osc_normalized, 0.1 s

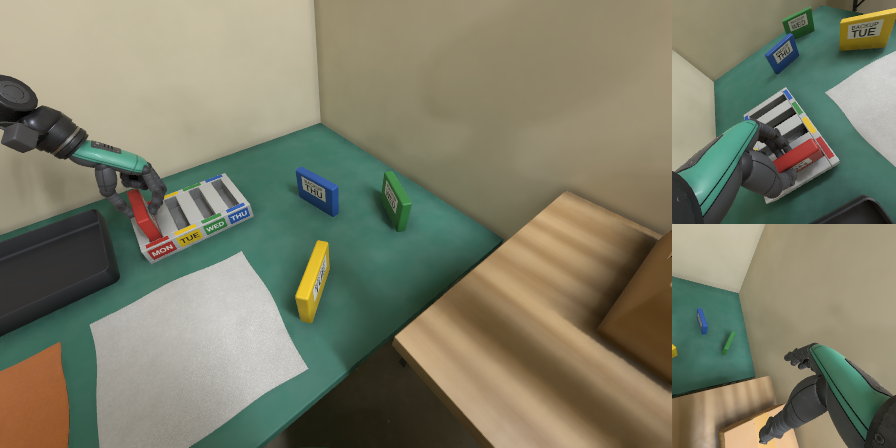R 356 -237 1312, 0 0 -100, 100 0 0, 96, tips 15 -12 123, 21 106 124, 4 106 125, -13 107 122, -28 104 102. L 499 428 925, -23 3 -97, -64 75 17, 21, tips 16 -29 124, 24 -65 125, 6 -65 125, -10 -43 56, -22 -42 51. Base. Head 6 38. Camera 147 9 1282, 69 8 -72, 10 -100 -1

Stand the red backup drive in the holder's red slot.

[0.000, 0.000, 0.000, 0.000, 0.000, 0.000, -1.00, 0.000, 0.000, 0.000, 0.000, 0.000, 0.000, 0.000, 0.000, 0.000, 0.000, 0.000, 0.000, 0.000, 0.000, 0.000, -0.003, 0.001, 0.009, 0.000, 0.000, 0.000, 0.48, 0.000, 0.010, 0.000, 0.001, -0.006, 0.000, 0.000, -0.006, 0.000, 0.000, 0.000, 0.000, 0.000, 0.000, 0.000, 0.000, 0.000, 0.000, 0.000, 0.000]
